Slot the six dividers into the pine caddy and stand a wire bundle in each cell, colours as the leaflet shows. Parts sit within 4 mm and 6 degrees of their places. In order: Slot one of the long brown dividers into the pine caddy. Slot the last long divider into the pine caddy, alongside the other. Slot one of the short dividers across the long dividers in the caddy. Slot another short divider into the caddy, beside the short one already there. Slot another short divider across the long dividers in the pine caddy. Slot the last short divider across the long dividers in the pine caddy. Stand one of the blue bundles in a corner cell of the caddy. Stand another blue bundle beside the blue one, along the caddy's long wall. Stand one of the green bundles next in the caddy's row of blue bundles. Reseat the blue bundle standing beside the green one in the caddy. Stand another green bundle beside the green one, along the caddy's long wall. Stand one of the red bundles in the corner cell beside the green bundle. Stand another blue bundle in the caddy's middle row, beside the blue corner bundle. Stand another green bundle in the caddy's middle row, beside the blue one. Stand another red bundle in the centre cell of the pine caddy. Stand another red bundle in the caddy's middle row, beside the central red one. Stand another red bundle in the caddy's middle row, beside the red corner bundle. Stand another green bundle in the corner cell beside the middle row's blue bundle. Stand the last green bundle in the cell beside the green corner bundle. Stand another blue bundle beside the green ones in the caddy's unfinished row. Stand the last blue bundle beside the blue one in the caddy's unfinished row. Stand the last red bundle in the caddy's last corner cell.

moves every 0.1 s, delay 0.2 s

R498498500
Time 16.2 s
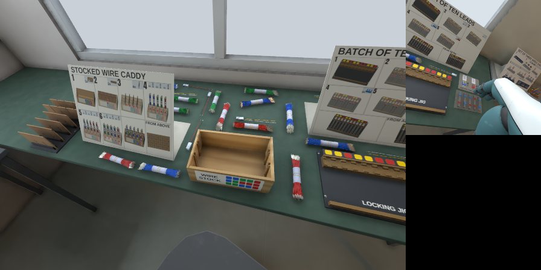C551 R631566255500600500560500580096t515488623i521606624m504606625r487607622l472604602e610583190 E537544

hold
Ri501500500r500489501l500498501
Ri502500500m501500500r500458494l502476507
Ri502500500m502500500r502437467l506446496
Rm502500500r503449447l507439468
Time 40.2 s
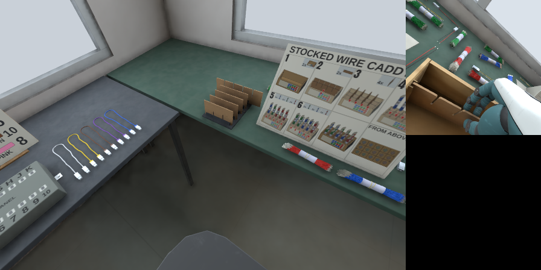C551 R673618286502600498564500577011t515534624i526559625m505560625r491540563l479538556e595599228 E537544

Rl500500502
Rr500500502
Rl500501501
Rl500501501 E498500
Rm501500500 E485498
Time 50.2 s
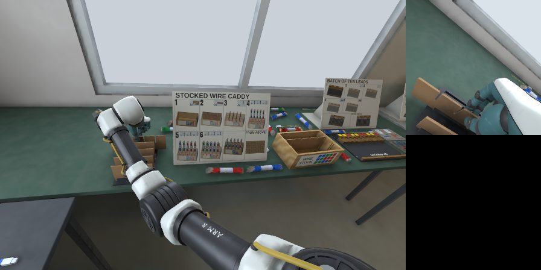C539 R442624391500600500484500599000t515538625i525554626m507554626r490541566l478539560e487601303 E460532

Rt504529486i496488493m498488492r500500497
Rt504532483i496486492m498486491l501500497
Ri496484492m499485491r500500497
Rt505530485l501499497
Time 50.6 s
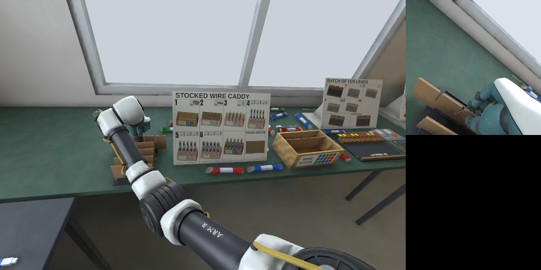C539 R442624391500600500484500599000t514541624i523553625m505553625r490540563l479539558e487601303 E460532

Rm496484491
Ri502484493
hold
hold
Ri502483492m498484491
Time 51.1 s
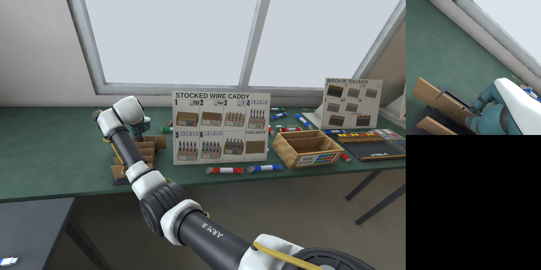C539 R442624391500600500484500599000t514540624i518552625m507552625r490540561l479538555e487601303 E460532

hold
hold
hold
hold
R501487498
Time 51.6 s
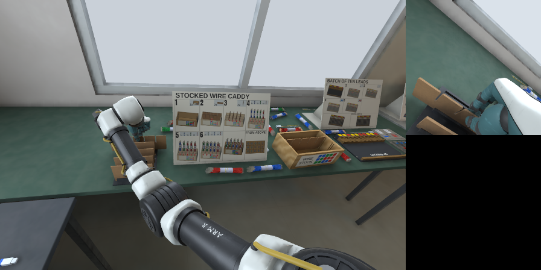C539 R442624391500600500484500599000t514540624i519552625m505552625r490540561l479538555e487601303 E460532

R501475498
R500461499
R499454498
R498446499
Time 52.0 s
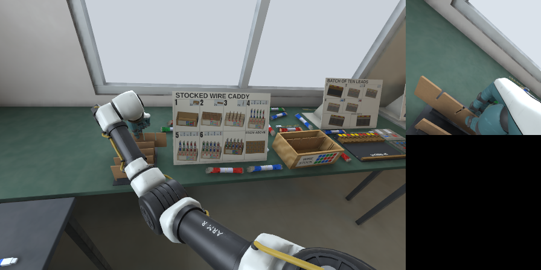C539 R443613391500600500484500599000t515540624i519552625m505551624r490540561l479538555e486598304 E460532

R496443500499500501500
R493442503499499502500
R491443504499499502500
R491443502500499501500
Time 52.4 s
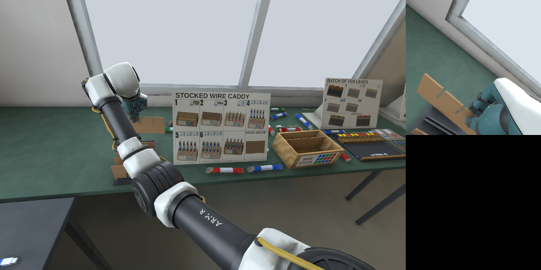C539 R440591392498600499484500599000t515540624i519552625m505551624r490540561l479538555e482585309 E460532

R494441500
R500441497
R505443496501501499500
R507448496
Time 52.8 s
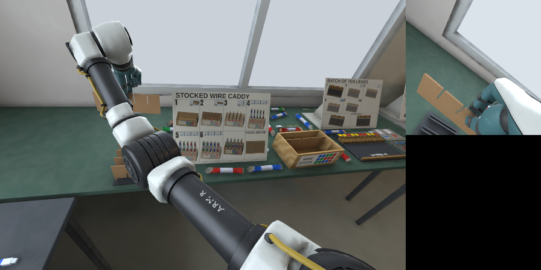C539 R439571393498600499483501599000t515540624i519552625m505551624r490540561l479538555e479565312 E460532

R508456496500501498500
R507464496
R506472495
R503484496501500500500
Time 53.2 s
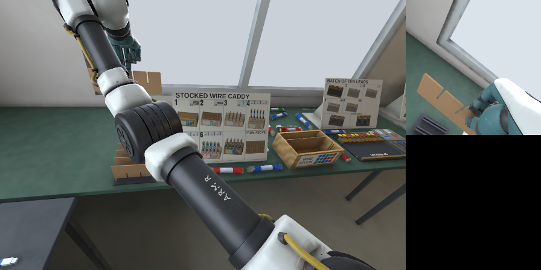C539 R442551392500600499484501599000t515540624i519552625m505551624r490540561l479538555e480549312 E460532

hold
hold
hold
hold
hold
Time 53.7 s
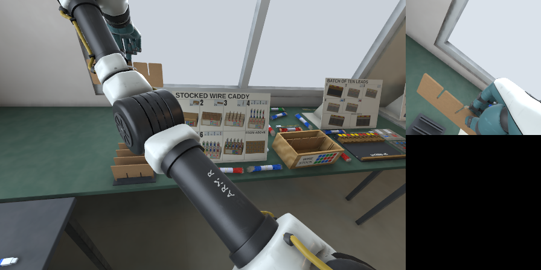C539 R442549392500600500484500599000t515540624i519552625m505551624r490540561l479538555e480546312 E460532

hold
hold
R500499497
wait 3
B500498497
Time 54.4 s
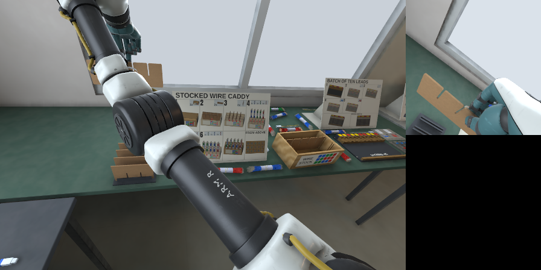C539 R442549391500600500484500599000t515540624i519552625m505551624r490540561l479538555e480547312 E460532

B499491487
B497482473
B495472458
B493464446
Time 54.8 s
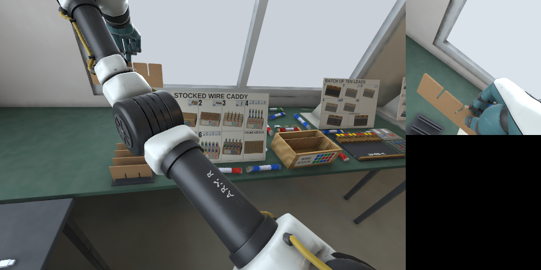C538 R442549391500600500484500599000t515540624i519552625m505551624r490540561l479538555e484547314 E460532

B491459437
B490455431
B490452427
B490453428
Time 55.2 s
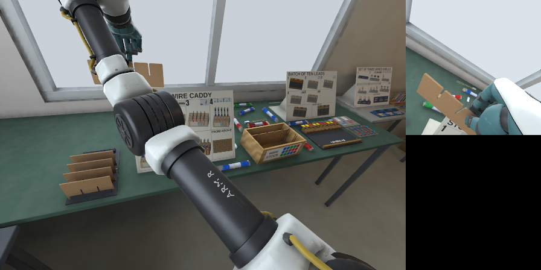C539 R443549391500600500484500599000t515540624i519552625m505551624r490540561l479538555e481547312 E460532

B490455431
B491458436
B493463445
R499498497 B495471456
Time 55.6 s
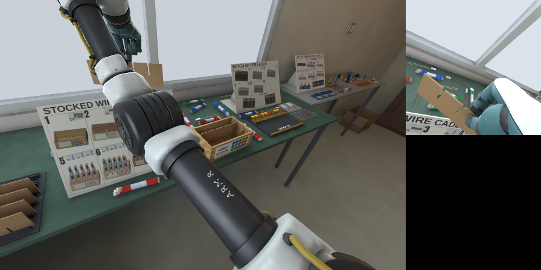C539 R442549391500600500484500599000t515540624i519552625m505551624r490540561l479538555e484547313 E460532

B496480470
B498490484
hold
hold
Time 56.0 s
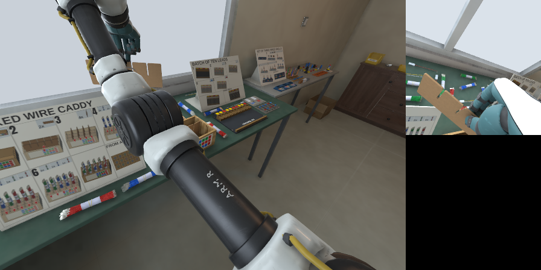C539 R441549391499600500484500599000t515540624i519552625m505551624r490540561l479538555e479547311 E460532

hold
hold
hold
hold
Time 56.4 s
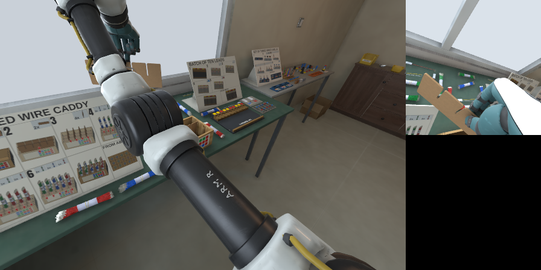C538 R442549391500600500484500599000t515540624i519552625m505551624r490540561l479538555e481547312 E460532

hold
hold
hold
hold
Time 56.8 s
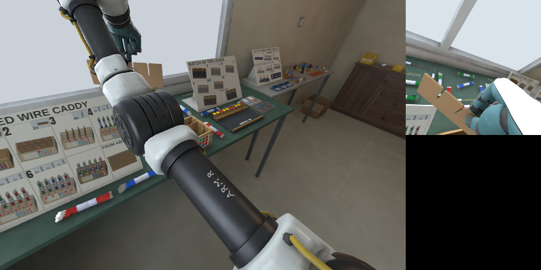C539 R442549391500600500484500599000t515540624i519552625m505551624r490540561l479538555e480547312 E460532

R509500505501501503500
R517502513501503507500
R528508522501504510500
R535512526501504512500
